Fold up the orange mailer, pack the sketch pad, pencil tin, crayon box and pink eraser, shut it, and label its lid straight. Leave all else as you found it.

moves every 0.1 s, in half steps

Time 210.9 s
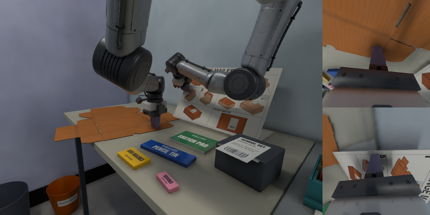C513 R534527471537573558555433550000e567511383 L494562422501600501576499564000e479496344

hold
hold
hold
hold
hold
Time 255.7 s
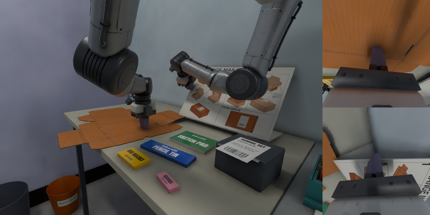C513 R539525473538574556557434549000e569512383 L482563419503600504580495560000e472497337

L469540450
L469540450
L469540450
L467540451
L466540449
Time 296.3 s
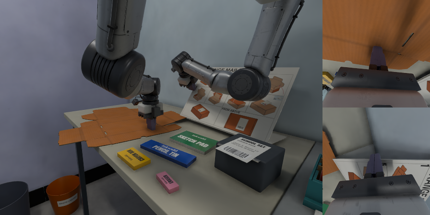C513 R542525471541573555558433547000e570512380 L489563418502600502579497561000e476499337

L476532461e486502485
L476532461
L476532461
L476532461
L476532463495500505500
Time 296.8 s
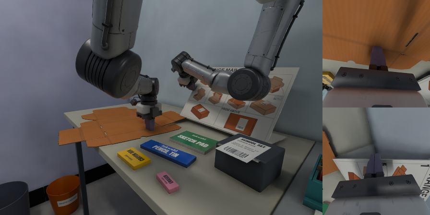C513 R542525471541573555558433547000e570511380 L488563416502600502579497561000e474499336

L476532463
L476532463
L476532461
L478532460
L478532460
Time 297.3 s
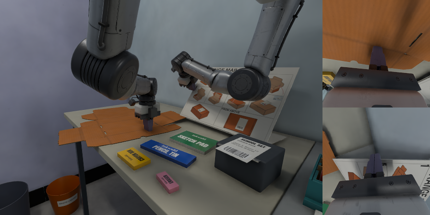C513 R542525471541573555558433547000e570511380 L486563415502600503579497561000e473499334

L478532462
L478532462
L478532462
L476532461
L476532461
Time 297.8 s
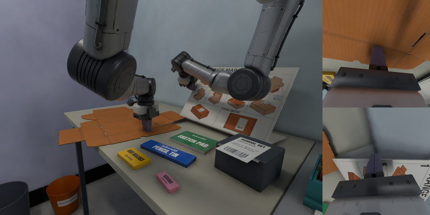C513 R542525471541573555558433547000e570511380 L485563413502600503579497561000e472500332

L476532461
L478532460
L478532462
L476532463
L476532463
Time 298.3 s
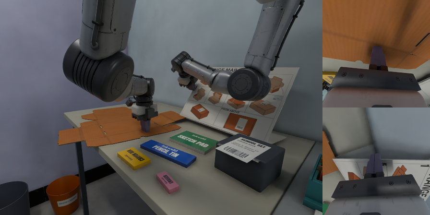C513 R542525471541573555558433546000e570511380 L484563412502600503579496561000e471500331

L476532461493500506500
L476532461
L476532461
L476532461
L475532459
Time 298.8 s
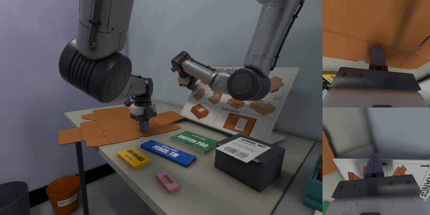C513 R542525471541573555558433546000e570511380 L483563411502600503579497561000e470500329

L475532459
L476532461
L476532461
L476532461
L476532461
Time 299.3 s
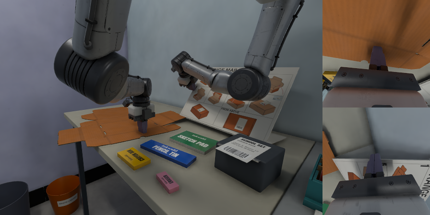C513 R542525471541573555558433546000e570511380 L481563409502600503579497561000e469500328

L476532461
L476532461
L476532461
L478532460
L478532460
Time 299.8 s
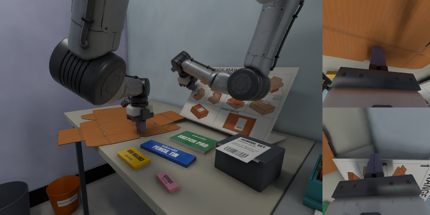C513 R542525471541573555558433546000e570511380 L480563408502600503579497562000e468501326

L478532460
L478532460
L478532460
L478532460
L478532462
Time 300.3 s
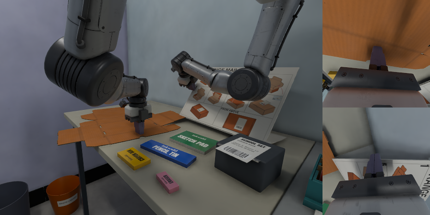C513 R542525471541573555558433546000e570511380 L478563406502600503579497562000e467501325

hold
hold
hold
hold
hold
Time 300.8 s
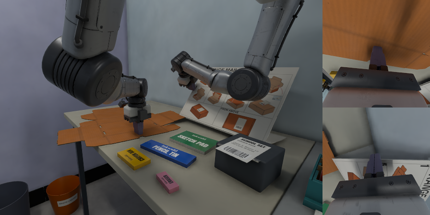C513 R542525471541573555558433546000e570511380 L477563406502600502579497561000e466501324

hold
L488532468
L485532467
L485532465
L483532463
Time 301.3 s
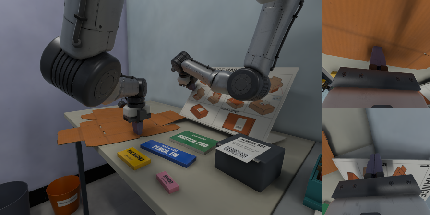C513 R542525471541573555558433546000e570511380 L477563405502600502579497561000e466501324

L482532461
L480532462
L480532462
L480532460
L480532460
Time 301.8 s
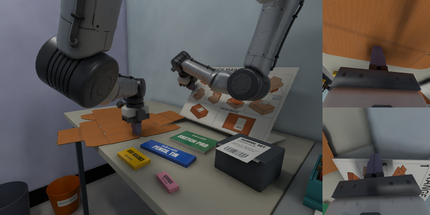C513 R542525471541573555558433546000e570511380 L476563404502600503579497562000e465501322

L480532460
L478532460
L478532460
L478532460
L478532460
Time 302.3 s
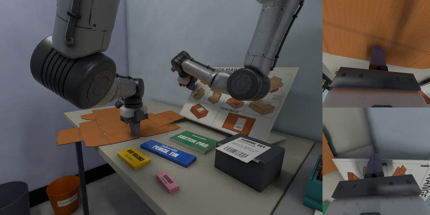C513 R542525471541573555558433546000e570511380 L475563402502600503579497562000e464501321

L478532460
L478532460493500506500
L478532460
L476532461
L475532459
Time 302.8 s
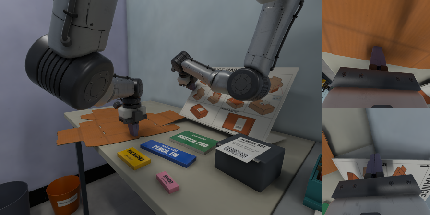C513 R542525471541573555558433546000e570511380 L473563401502600503579497562000e463501319

L475532459
L475532459
L475532459
L478532460
L477532458
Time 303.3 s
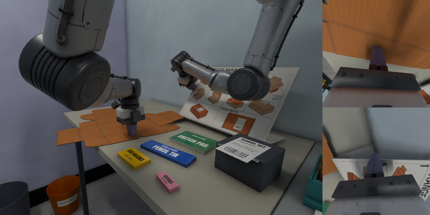C513 R541525470541573555558433546000e570511380 L472563400502600503579496562000e463501318

L477532458
L475532459
L476532461493500506500
L476532461
L475532459
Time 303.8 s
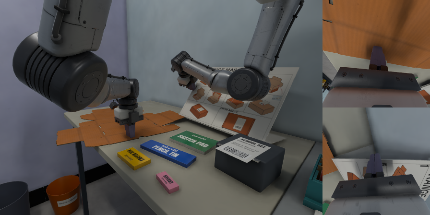C513 R541525470541573555558433546000e569511380 L470563398503600503579496562000e462501316

L477532458
L477532458
L478532460
L478532460
L478532460
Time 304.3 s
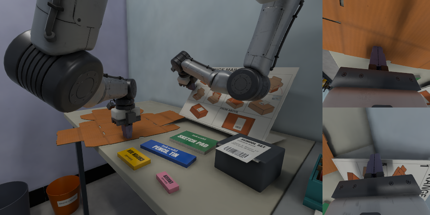C513 R541525470541573555558433546000e569511380 L468563396502600502578497562000e460501315

L484532463
L484532463
L482532461
L480532460e490500484
L479532458493500506500e487498483
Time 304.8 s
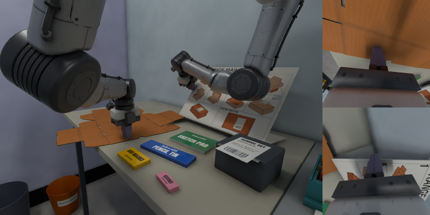C513 R541525470541573555558433546000e569511380 L468563396503600503578496562000e460501314

L477532456
L474532455
L474532453
R517520504500498500500 L474534455
L479532458
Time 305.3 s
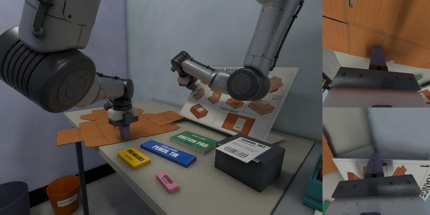C513 R541525470541573554558433547000e569512380 L466563394503600503578496562000e458500312

L477532458
L477532456
L477534456
L477534456
L477532456
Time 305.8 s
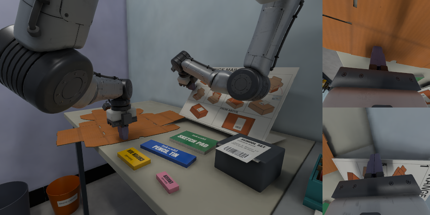C513 R542525470541573554558433547000e569511380 L465563393503600503578496562000e457500311

L474532455
L475532457
L477534456
L477534458
L477532456
